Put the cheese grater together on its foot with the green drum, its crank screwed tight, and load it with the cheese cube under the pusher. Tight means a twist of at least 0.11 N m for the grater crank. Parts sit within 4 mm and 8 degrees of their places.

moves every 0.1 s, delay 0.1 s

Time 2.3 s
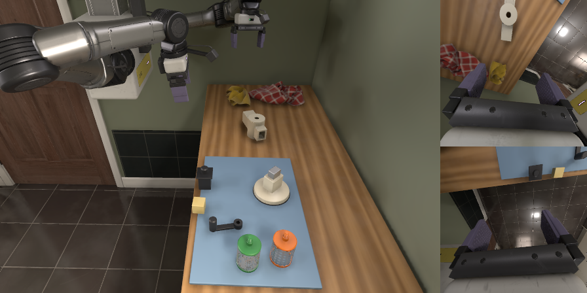C538 R471590431510599505503505400094e407545373 L524585514497599485404493474094e504574592

hold
R500499500 L500499500
R500495500e500495500 L500495500e500495500
R500489500e500489500 L500489500e500489500
R500483500e500483500 L500483500e500483500
R500480500e500480500 L500479500e500480500
R500475500e499477501 L500475500e500476499
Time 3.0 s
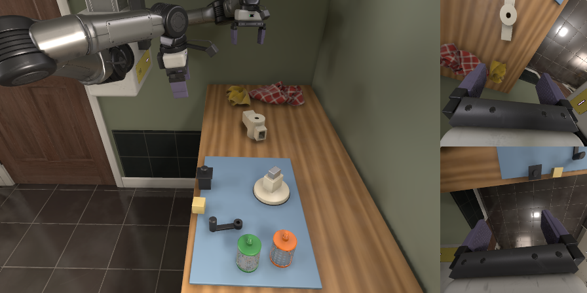C538 R471585431510599505503505400094e407538373 L524580514497599485404493474094e504568592

R500474500e499477501 L500474500e500476499
R500477500e500478501 L500477500e500478500
R500479500e500479500 L500479500e500479500
R500479500e500479500 L500479500e500479500
R500480500e500479500 L500480500e500479500
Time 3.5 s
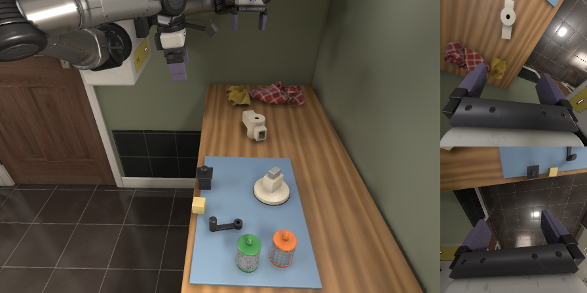C538 R471572431510599505503505400094e406527373 L524567514497599485404493474094e504556591

R500479500e500479500 L500479500e500479500
R500480500e500479500 L500480500e500480500
R500479500e500479500 L500479500e500479500
R500480500e501479500 L500480500e500479500
R500479500e501479500 L500479500e500479500
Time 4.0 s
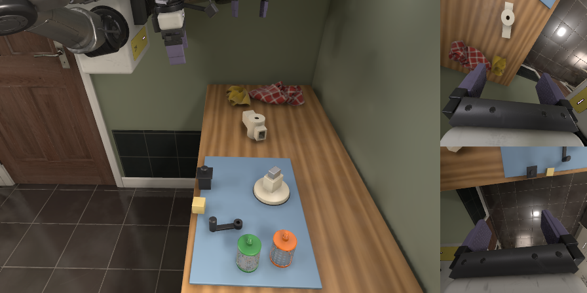C538 R471561431510599505503505400094e406515373 L524556514497599485404493474094e504545591

R500479500e500479500 L500479500e500479500
R500478500e500479500 L500478500e500479500
R500479500e500479500 L500479500e500478500
R500478500e500478500 L500478500e500478500
R500479500e500478500 L500479500e500478500
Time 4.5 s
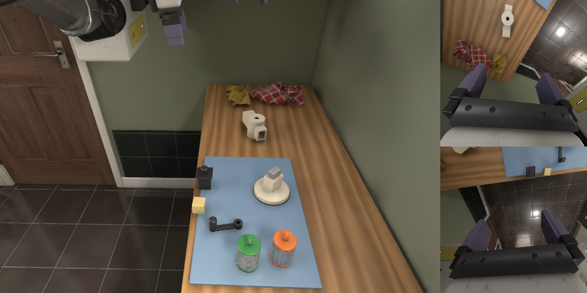C538 R471550431510599505503505400094e406504373 L524545514497599485404493474094e504534591

R500478500e500478500 L500478500e500478500
R500479500e500479500 L500479500e500479500
R500480500e500479500 L500479500e500480500
R500483500e501481499 L500483500e500481501
R500487500e502484498 L500488500e500485501
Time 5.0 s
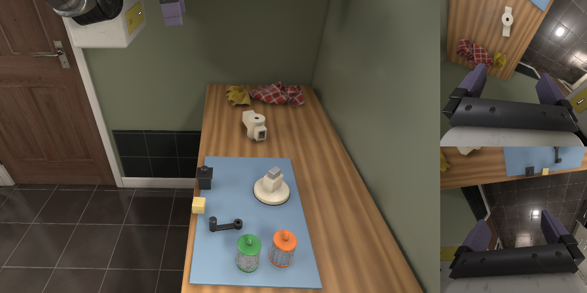C538 R471539431510599505503505400094e406493373 L524534514497599485404493474094e504523591

R500493500 L500494500
R500498500 L500498500
hold
hold
hold
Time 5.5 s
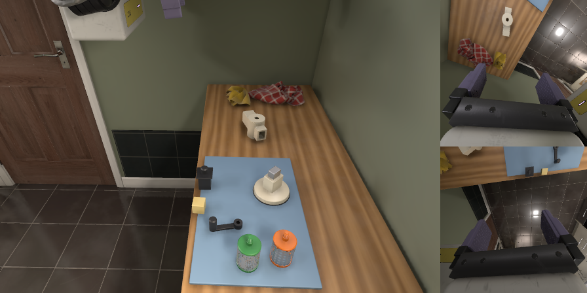C538 R471537431510599505503505400094e407491373 L524532514497599485404493474094e504521592

hold
hold
R501501502502499500500
R503502505506497499500e500506497
R506504509511495498500e500511495
R508504513515494497500e501516494
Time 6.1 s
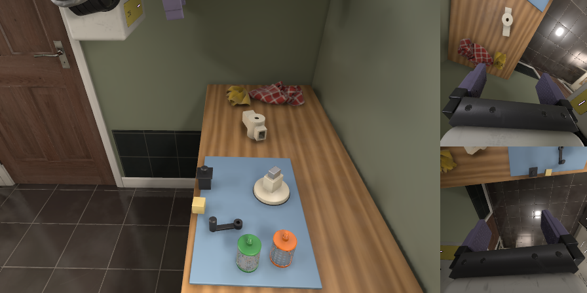C538 R473538433511598514507513401094e407494371 L524532514497599485404493474094e504521592

R511505516518493496500e503521492
R514503520522492494500e504526491
R517502522526491492500e504531490
R521499523529491489500e505536490
R525496523531493486500e506540490
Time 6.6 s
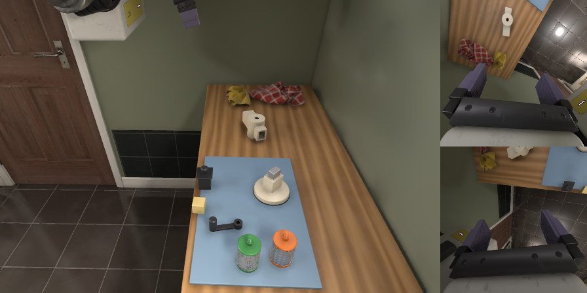C538 R481539443517582555525550417094e409508367 L524532514497599485404493474094e504521592

R529492522533495484500e510544492
R533490520534498482500e513549494
R538489515533503480500
R542490510532508480500
R547493505530512481500e519552503
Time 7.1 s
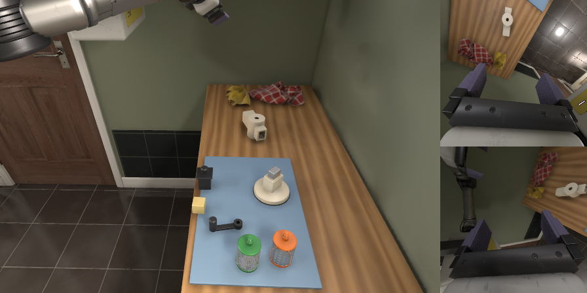C538 R499534452537529588548575455094e415532364 L524532514497599485404493474094e504521592

R549500501528516483500e521555507
R551507499524520485500e523553511
R551517497519524490500e524550515
R551527498514526495500e526548518
R548538502510526499500e527546522
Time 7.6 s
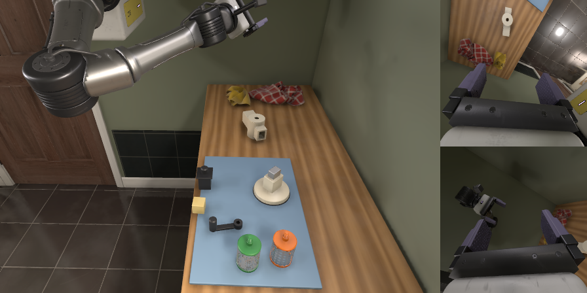C538 R525540451569485571552579466094e428559371 L524532514497599485404493474094e504521592

R543545508505524503500e527543525
R537553514499523508500e527539527
R530558520495520512500e527535529
R523559526492516514500e526532530
R516558530489512515500e524527530
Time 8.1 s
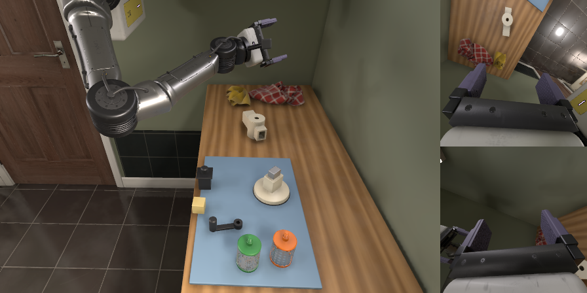C538 R543567459591497540525583449094e442579385 L524532514497599485404493474094e504521592

R509555533487508516500e523523529
R502551534486505515500e521519528
R498545533486503514500e519516526
R495539531487501513500e516513524
R493532527488499512500e514510520
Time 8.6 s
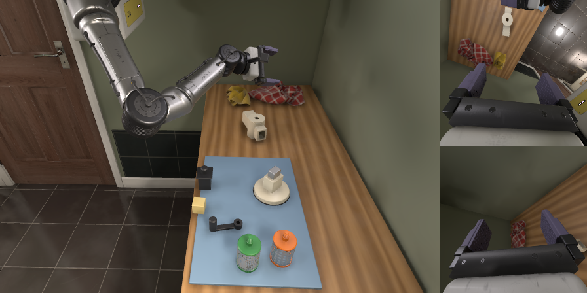C538 R545593476591530529499571429094e452589399 L524532514497599485404493474094e504521592

R493525522490498509500e511507516
R494519517492498507500e508505513
R495513512494499505500e505503509
R497507506497499503500e503502505
R499502502
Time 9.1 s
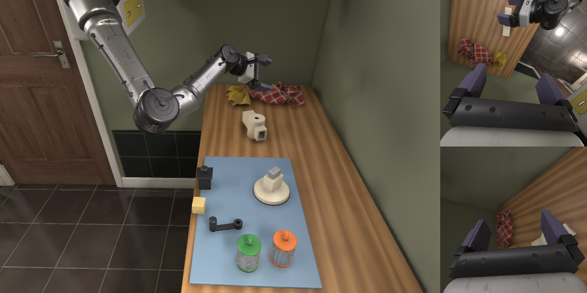C538 R542602485586544526494560421094e456592405 L524532514497599485404493474094e504521592

hold
R500499500
hold
R500500500499501501478
R499500502499505503500
R498502505498509507500
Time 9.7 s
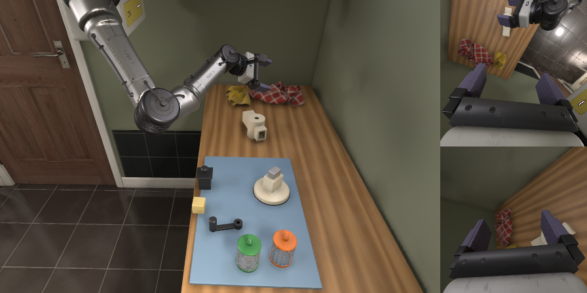C538 R542602485586545525492560420093e457593407 L524532514497599485404493474094e504521592

R496509509497514511500
R495517512496518514500
R493524514495520515500
R492528515495520515500
R491529515495520515500
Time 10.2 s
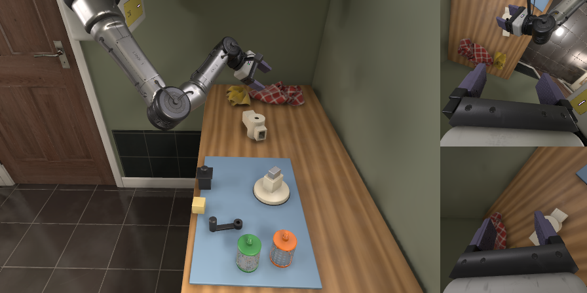C538 R539610490577564498457549424072e464599425 L524532514497599485404493474094e504521592

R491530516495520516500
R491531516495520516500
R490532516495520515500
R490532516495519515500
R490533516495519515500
